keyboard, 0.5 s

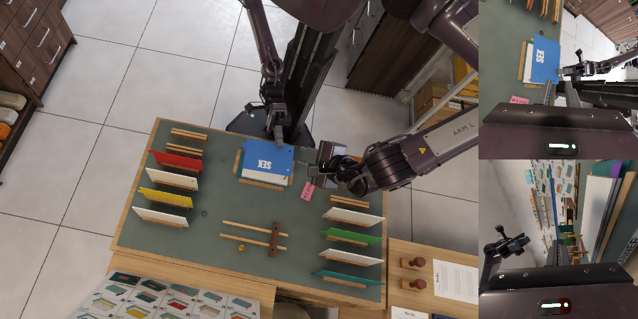R 179 899 451, 5 -4 -100, -1 100 -4, 0. L 219 778 358, -40 72 56, 15 -55 82, 26. Base. Camera 988, 5 91 40, 100 -6 0

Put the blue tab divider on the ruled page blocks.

R> d4 f5 s2 i2 e2 l1 x1 L> d1 f1 k2 e1 l1
